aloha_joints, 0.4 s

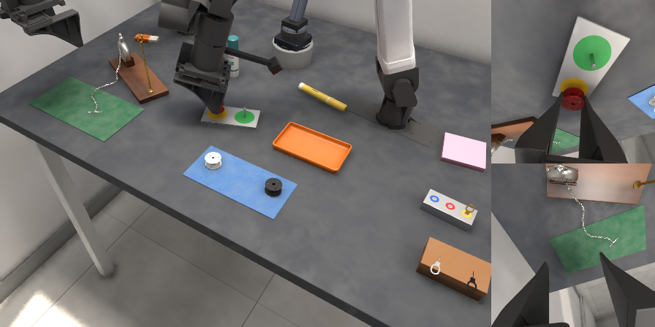R joints 0 25 73 82 89 1, 399 -297 127, 1 2 -100, 3 100 2, 75. L joints 52 18 103 42 89 -2, 287 9 32, 16 -23 -96, 81 59 -1, 29. Camera 753 462 540, -53 -43 -73, -63 78 0
[0.902, 0.320, 1.800, 0.741, 1.552, -0.030, 0.39, -0.005, 0.430, 1.274, 1.430, 1.547, 0.021, 1.00]

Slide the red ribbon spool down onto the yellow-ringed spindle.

[0.902, 0.334, 1.825, 0.702, 1.552, -0.030, 0.35, -0.005, 0.430, 1.274, 1.430, 1.547, 0.021, 1.00]
